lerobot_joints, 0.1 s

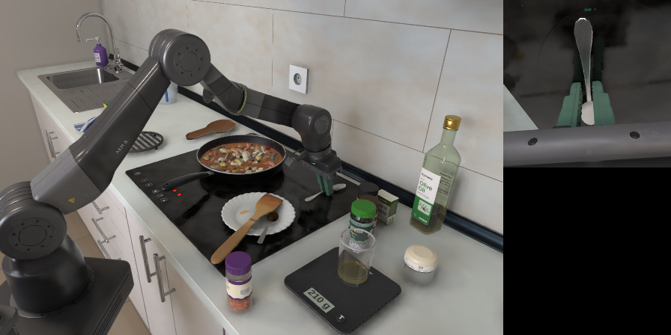R joints 50 58 55 -4 51 2, 461 -596 15, 14 -24 -96, 77 64 -5, 12. Torso joints 471. Camera -466 -513 573, 87 12 -47, 14 -99 -1
{"j1.pos": 50.0, "j2.pos": 58.1, "j3.pos": 55.3, "j4.pos": -3.8, "j5.pos": 50.5, "j6.pos": 1.8, "grip.pos": 11, "t1.pos": 470.7}

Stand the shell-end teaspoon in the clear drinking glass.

{"j1.pos": 50.0, "j2.pos": 58.2, "j3.pos": 55.2, "j4.pos": -3.8, "j5.pos": 50.5, "j6.pos": 1.8, "grip.pos": 8, "t1.pos": 470.6}
